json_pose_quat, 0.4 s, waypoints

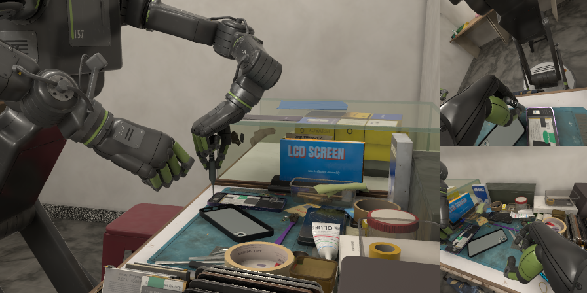R 370 -243 136, 0 65 -76, 100 0 0, 16, tips 17 25 107, 17 69 108, 6 44 74, -10 40 66, -21 39 59. L 368 3 97, -2 8 -100, 90 43 2, 2, tips 17 -34 124, 16 -56 126, 6 -45 62, -10 -44 56, -20 -38 54. Base. Camera 690 -953 349, -29 93 -21, 95 30 -1
{"right": {"position": [0.370, -0.243, 0.136], "rotation": [0.242, -0.664, -0.664, -0.244], "gripper": 0.016, "thumb": [0.017, 0.025, 0.107], "index": [0.017, 0.069, 0.108], "middle": [0.006, 0.044, 0.074], "ring": [-0.010, 0.040, 0.066], "little": [-0.021, 0.039, 0.059]}, "left": {"position": [0.368, 0.003, 0.097], "rotation": [0.028, -0.533, -0.845, -0.030], "gripper": 0.002, "thumb": [0.017, -0.034, 0.124], "index": [0.016, -0.056, 0.126], "middle": [0.006, -0.045, 0.062], "ring": [-0.010, -0.044, 0.056], "little": [-0.020, -0.038, 0.054]}, "base": [0.000, 0.000, 0.000]}

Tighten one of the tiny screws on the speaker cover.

{"right": {"rotation": [0.244, -0.666, -0.662, -0.241], "middle": [0.006, 0.045, 0.073], "little": [-0.021, 0.040, 0.059]}, "left": {"position": [0.369, 0.003, 0.094], "rotation": [0.031, -0.460, -0.887, -0.028], "gripper": 0.000, "thumb": [0.018, -0.052, 0.118], "index": [0.020, -0.036, 0.118], "ring": [-0.010, -0.044, 0.055], "little": [-0.020, -0.038, 0.055]}}
